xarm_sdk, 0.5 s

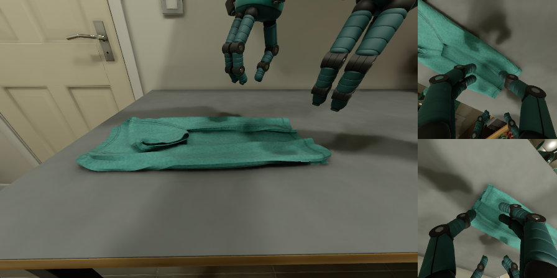R 398 -187 113, 8 3 -100, -64 77 -3, 40, tips 0 -29 146, 12 28 147, -12 28 147. L 502 -83 126, -2 2 -100, 53 -85 -3, 39, tips 0 29 145, 12 -27 147, -12 -28 147. Base. Head 0 32. Camera 189 0 161, 85 0 -52, 0 -100 0
right.set_servo_cartesian([397.6, -186.6, 112.8, -178.5, 4.9, -140.3])
right.set_gripper_position(266)
right.move_thumb(0.0, -28.8, 145.7)
right.move_index(11.5, 27.6, 146.6)
right.move_middle(-11.5, 28.0, 146.7)
left.set_servo_cartesian([501.5, -83.2, 125.6, -178.2, 0.4, 31.7])
left.set_gripper_position(264)
left.move_thumb(0.0, 28.8, 145.5)
left.move_index(11.5, -27.3, 146.8)
left.move_middle(-11.5, -27.5, 146.8)
base.move(0.0, 0.0, 0.0)
head.move(0.0, 31.5)

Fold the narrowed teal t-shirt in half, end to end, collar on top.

right.set_servo_cartesian([396.2, -189.1, 98.7, -181.1, 6.5, -153.9])
right.set_gripper_position(269)
right.move_thumb(0.0, -29.4, 145.7)
right.move_index(11.5, 27.7, 146.5)
right.move_middle(-11.5, 28.1, 146.6)
left.set_servo_cartesian([503.7, -160.1, 103.6, -176.4, 1.2, 14.0])
left.move_thumb(0.0, 28.8, 145.4)
left.move_index(11.5, -27.5, 146.8)
left.move_middle(-11.5, -27.6, 146.8)
base.move(0.1, -0.1, 0.0)
head.move(-0.1, 31.4)
